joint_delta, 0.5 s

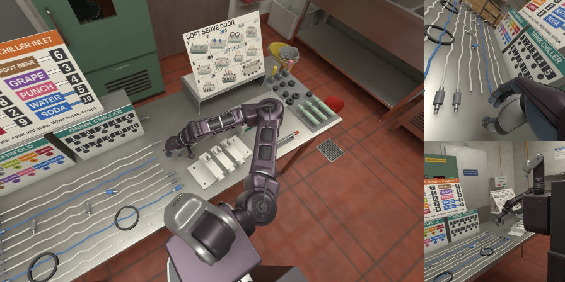R joints 103 50 -115 123 72 -39 29, 441 -71 913, -1 0 -100, 61 80 -1, 24, tips 13 21 104, 20 58 105, 5 58 105, -8 34 56, -18 33 50. Torso joints 618. Base. Camera 29 27 1703, 42 -30 -86, -52 -85 4

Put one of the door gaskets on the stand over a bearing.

R434285563504343417753501t500499499i500500500m500500500r500500500l501500501 T499 B500500500
